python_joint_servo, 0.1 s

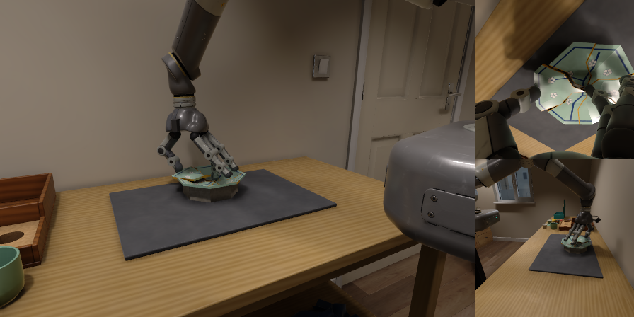R joints -15 56 -22 74 3 65 122, 720 16 62, -3 -3 -100, -86 -51 4, 84, tips 0 -37 159, 30 119 162, 0 71 180, -30 121 161. Torso joints 749. Base. Camera 58 429 299, 72 -64 -25, -67 -75 0
arm.servo_j([-0.266, 0.978, -0.385, 1.296, 0.044, 1.136, 2.122])
arm.gripper.move(0.084)
arm.move_thumb(0.000, -0.037, 0.159)
arm.move_index(0.030, 0.119, 0.162)
arm.move_middle(0.000, 0.071, 0.180)
arm.move_ring(-0.030, 0.121, 0.161)
torso.move(0.749)
base.move(0.000, 0.000, 0.000)

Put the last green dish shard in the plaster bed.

arm.gripper.move(0.083)
arm.move_thumb(0.000, -0.038, 0.159)
arm.move_middle(0.000, 0.075, 0.181)
arm.move_ring(-0.030, 0.122, 0.159)
